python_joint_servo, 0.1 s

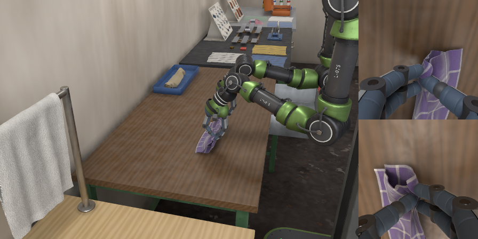R joints -14 -10 115 -12 -66 -163, 456 -146 918, 1 0 -100, -100 4 -1, 0, tips 0 -10 145, 12 3 146, -12 3 147. L joints -28 -5 110 -20 -70 -150, 456 58 917, 0 -1 -100, 100 2 0, 0, tips 0 12 144, 12 -2 146, -12 -2 145. Torso joints 723. Base. Camera 224 1233 1585, 28 -85 -45, -96 -30 -3
right.servo_j([-0.251, -0.174, 2.006, -0.202, -1.156, -2.839])
right.gripper.move(0.000)
right.move_thumb(0.000, -0.010, 0.145)
right.move_index(0.012, 0.003, 0.146)
right.move_middle(-0.012, 0.003, 0.147)
left.servo_j([-0.493, -0.091, 1.925, -0.341, -1.215, -2.610])
left.gripper.move(0.000)
left.move_thumb(0.000, 0.012, 0.144)
left.move_index(0.012, -0.002, 0.146)
left.move_middle(-0.012, -0.002, 0.145)
torso.move(0.723)
base.move(0.000, 0.000, 0.000)

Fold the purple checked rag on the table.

right.servo_j([-0.251, -0.146, 2.115, -0.192, -1.292, -2.867])
right.move_thumb(0.000, 0.002, 0.140)
right.move_index(0.012, -0.005, 0.142)
right.move_middle(-0.012, -0.008, 0.142)
left.servo_j([-0.493, -0.064, 2.032, -0.327, -1.345, -2.657])
left.move_thumb(0.000, 0.001, 0.139)
left.move_index(0.012, 0.007, 0.141)
left.move_middle(-0.012, 0.006, 0.142)
